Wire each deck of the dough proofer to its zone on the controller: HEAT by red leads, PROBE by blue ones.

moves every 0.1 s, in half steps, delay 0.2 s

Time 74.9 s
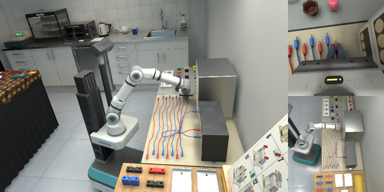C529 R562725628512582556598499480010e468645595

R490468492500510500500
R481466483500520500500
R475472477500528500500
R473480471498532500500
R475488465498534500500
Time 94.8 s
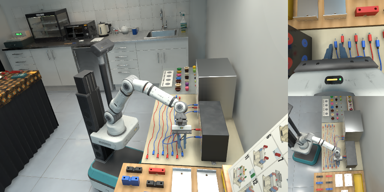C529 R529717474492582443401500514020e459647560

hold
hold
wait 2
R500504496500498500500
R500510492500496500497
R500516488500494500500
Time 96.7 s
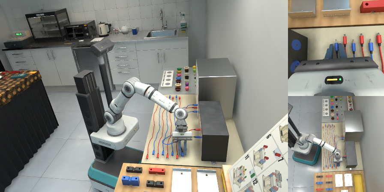C529 R530725471494581442401500511017e462650557

hold
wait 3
R498498500
R496488500
R496474500500496500500
R494464502500490500500
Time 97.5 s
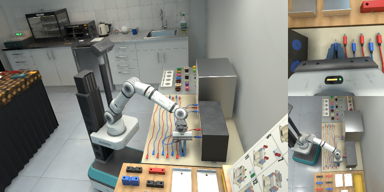C529 R530724471494582442401500511010e462650557

R492464502500482500500
R492464500500474500500
R496468500500468500500
R502470498500464500500
R506470498502464500500
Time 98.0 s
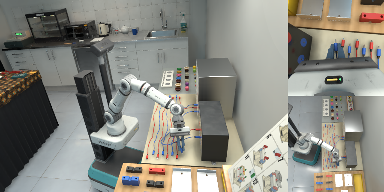C529 R528716471503581442400500496010e456645559

R508470498502464500500
R508470498500462500500
R510470498500462500500
R512472498500462498500
R512476498500462498500
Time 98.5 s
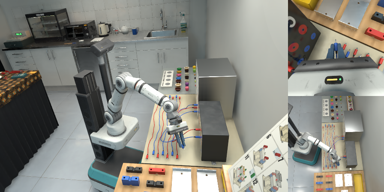C529 R530708470521582446407499462010e449641561

R512482498500462500500
R512486498500464500500
R514492499500462500500
R514496497500462500500
R514506497500462500500
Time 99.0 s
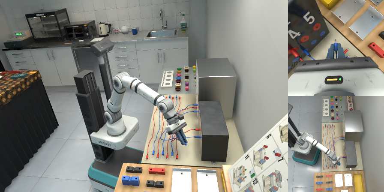C529 R533703470538582457425500434010e446640560

R512514498500462500500
R510520500500462500500
R510524500500462500500
R510530500500464500500
R508528500500464500500
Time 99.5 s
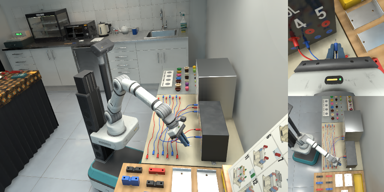C529 R537706469550582472452500412010e446642555

R510526500500466500500
R512524496500470500500
R518518497500480500500
R518512499500488500500
R516506501
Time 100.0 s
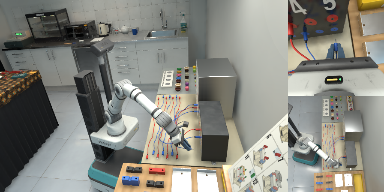C529 R540713469556582488480500402010e449647548

R510502498
R506500498
hold
hold
hold
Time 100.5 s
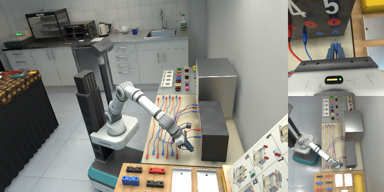C529 R543714469556582490483500401010e451650545

R504498500500498500500
R510498498
R516498495500498498500
R520500493500498498500
R520500495
R518500497500498500500
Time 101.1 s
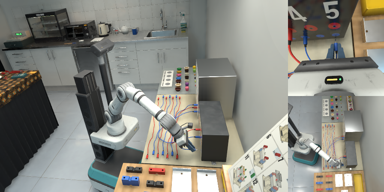C529 R545714468557582491485500401010e453652544

R514498497
R512500496
R510498498
R508498498
hold
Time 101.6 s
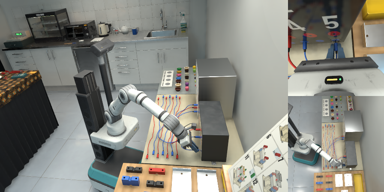C529 R549714467557582492486500401010e456655542

hold
hold
R506500500
R510500498
R516500497
R520502497
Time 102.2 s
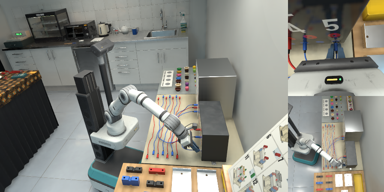C529 R550714467557582492486500401010e456656542

R522502497
R520502497
hold
R516502497
hold
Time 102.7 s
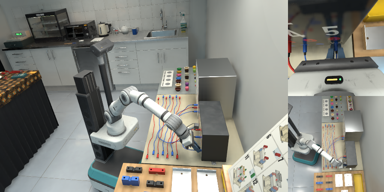C529 R552714467556582492486500401010e458658541

hold
R506500498
R498500500
R496500502
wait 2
R496498500500500502511
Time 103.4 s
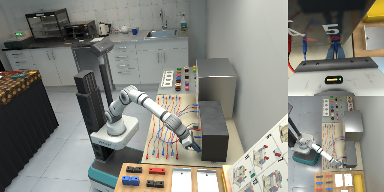C529 R552714467558581491486500401010e457656541

hold
hold
hold
hold
hold
R494494502
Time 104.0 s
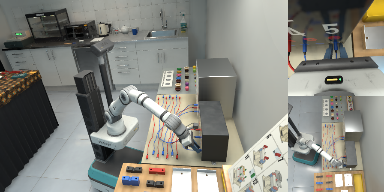C529 R551714466557582491486500401021e457656541

R486486505
R476470511500498498500
R469456521500494500500
R472438539500488500500
R482432557500484500500
R491434578500478500500
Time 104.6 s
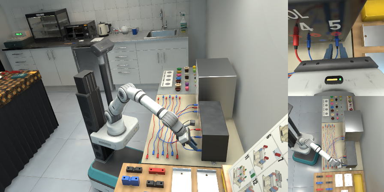C529 R547708469557582492488500401021e453652544

R498444594500472500500
R504462606500470500500
R503480612502468500500
R505494616502468500500
R503502618500468502500
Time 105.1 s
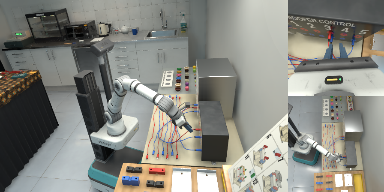C529 R545693490558581504508499400021e447643556

R503506620500468502500
R503508618502468500500
R503508618502468500500
R503506618500468500500
R503506618500468500500
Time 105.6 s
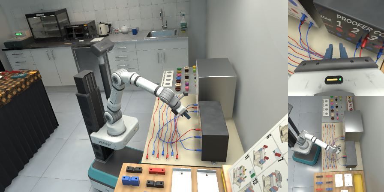C529 R546694522554582521537499407021e443636568

R501508618502468500500
R501508618502468500500
R503508616500468500500
R503510616500470500500
R503512616500470500500
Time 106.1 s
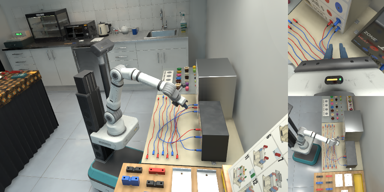C529 R547696553545582535562500422021e440633578

R501518614500468500500
R501526612502468500500
R502534610502470502500
R504540608500470500500
R502542606500470500500
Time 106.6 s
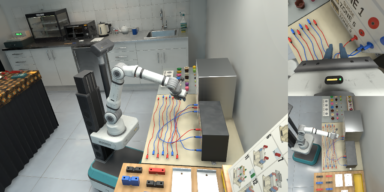C529 R548700584534582547582499442021e441633584

R500542606502470500500
R502540606502470500500
R504540604500472500500
R502536588500476500500
R501532570500480500500
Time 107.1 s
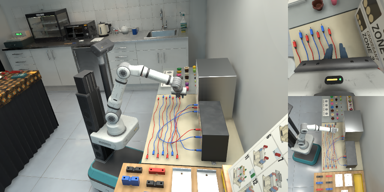C529 R548712613519582554594500467021e449635590

R500522542500488500500
R499514522500494500500
hold
hold
hold
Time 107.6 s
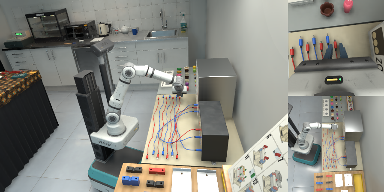C529 R549719629511582556598500482021e456638595

hold
hold
R500504504
R500510508
R500516510500498500500
R498520510
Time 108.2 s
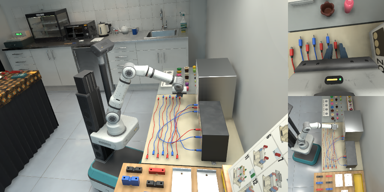C529 R549720629510582556598500482021e456638595

R498522508
R500520504
R500516500
R500510500
R500508500
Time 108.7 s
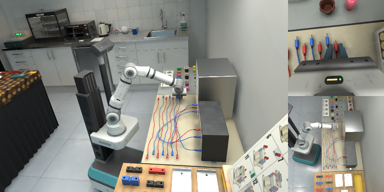C529 R549725631510582556598500483021e458639596

hold
hold
R500508500500500502479
hold
hold
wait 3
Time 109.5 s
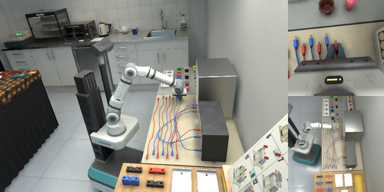C529 R549725631511582557598499483011e458639596

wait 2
R496502500
R496492500
R498472496500504500500
R502452492500512500500
R505440486500520500500
R505434480500526500500
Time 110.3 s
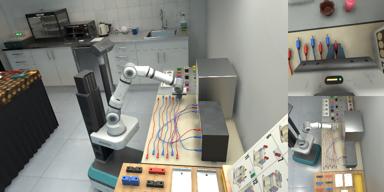C529 R549721631511582556598500480010e457639596

R505430474500532500500
R507432470500538500500
R507442466500538500500
R507452464500538500500
R508468458498538500500
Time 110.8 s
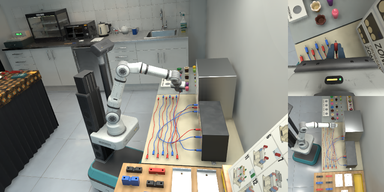C529 R550704624527582551589500454010e446634594

R508482454498538500500
R510492452500538500500
R510498450500538500500
R508500450500536500500
R508500450498536500500
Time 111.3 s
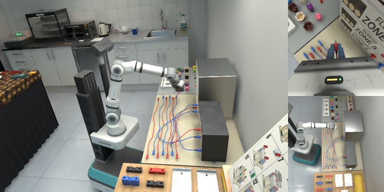C529 R552698613542582539567500426010e437631593

R508500450498538500500
R508500450498538500500
R508500448500538500500
R508500448500538500500
R508498450500538500500
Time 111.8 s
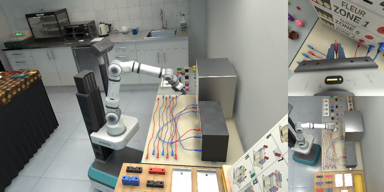C529 R555698599553582522539500408010e433630593

R508498450498538500500
R508502448498538500500
R508506450500538500500
R508510454500534500500
R512512462498530500500
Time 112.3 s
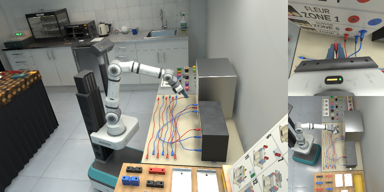C529 R557698586557582502505500400010e433630592

R517514473498522500500
R519514483500514500500
R514508491
R510502496
hold
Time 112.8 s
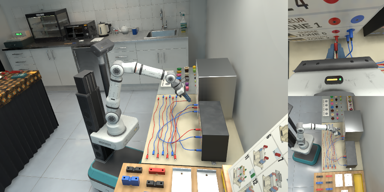C529 R561701578557582491484500401010e437631592

R502500500
hold
hold
R504500498
R512500496
